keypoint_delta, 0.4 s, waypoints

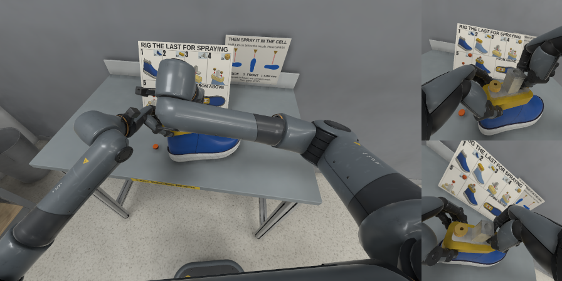R -66 392 421, -1 100 1, 20 -1 98, 0, tips 18 41 121, 24 46 119, 6 45 64, -14 43 56. L -138 427 408, 69 71 15, 21 0 -98, 52, tips 17 -12 124, 27 -80 125, 6 -80 125, -15 -73 121. Base. Head -4 51. Camera 594, 0 78 63, 100 0 0

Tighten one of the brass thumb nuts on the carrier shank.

R501500501501500499502500499t503523489i499487492m500500500r500500501 L497500500497500514503500485t503460489i498526494m500515496r500500500 B500500500 E501500
